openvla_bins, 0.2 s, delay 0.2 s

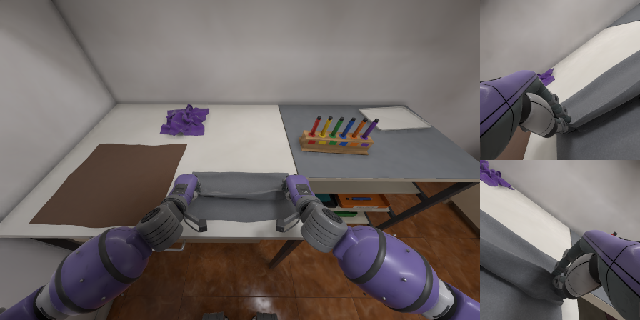R 160 107 554, 1 32 95, 1 -95 32, 0, tips 16 47 121, 22 56 125, 4 54 124, -12 50 122. L -150 106 554, 0 32 95, -1 95 -32, 0, tips 14 -39 125, 24 -48 125, 6 -50 125, -10 -43 56. Base. Head 0 49. Camera 1327, 0 -66 -75

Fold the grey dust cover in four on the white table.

128 128 128 128 128 128 0 128 128 128 128 128 128 128 128 128 128 128 128 128 128 128 128 128 128 0 128 128 128 128 128 128 128 128 128 128 128 128 128 128 128 128 128
